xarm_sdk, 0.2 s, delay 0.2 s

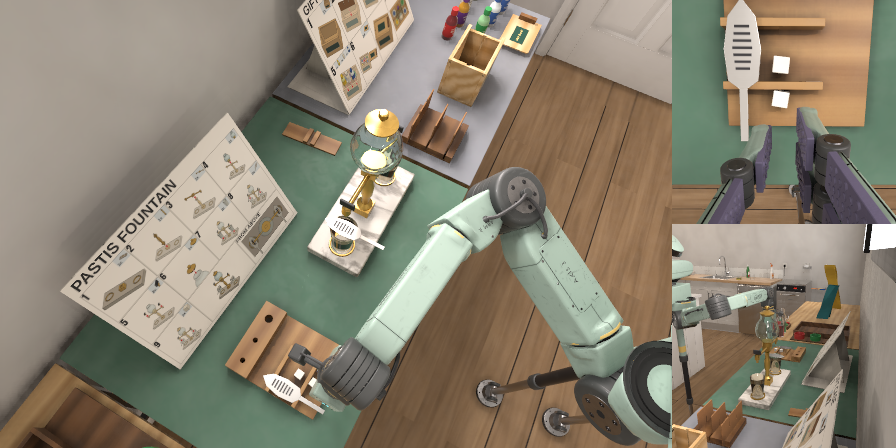R 682 131 103, 15 -2 -99, -16 -99 -1, 17. Base. Camera 668 232 961, 11 -42 -90, -94 -34 4
arm.set_servo_cartesian([682.5, 131.0, 103.4, -179.7, -8.7, -9.1])
arm.set_gripper_position(121)
base.move(0.0, 0.0, 0.0)

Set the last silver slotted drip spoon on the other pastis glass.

arm.set_servo_cartesian([682.4, 171.6, 84.9, -179.8, -9.6, -9.3])
base.move(0.0, -0.1, 0.0)
